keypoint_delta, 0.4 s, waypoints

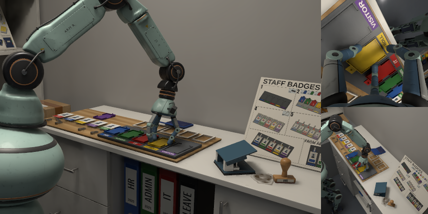R 1 433 1327, -18 95 -24, -97 -12 21, 63, tips 0 -42 147, 35 20 147, -31 19 146. Base. Camera 477, 0 23 97, 100 -2 0

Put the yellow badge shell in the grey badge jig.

R499499500508500497493498501t500501500i500500500m488503502 B500500500
